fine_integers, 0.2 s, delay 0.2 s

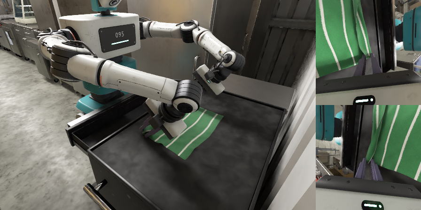R 459 -192 985, -62 10 -78, 79 0 -62, 19. L 459 80 986, -61 -10 -78, -79 0 62, 19. Base. Camera 780 -538 1382, -52 67 -53, 79 61 0
45919,-19210,98461,-18333,-17712,5305,1872,45920,7966,98572,18378,-17751,-5329,1864,0,0,0

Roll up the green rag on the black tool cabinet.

46909,-19233,98952,-18949,-18421,4388,2172,47016,7955,99026,18932,-18458,-4344,2164,6,2,0
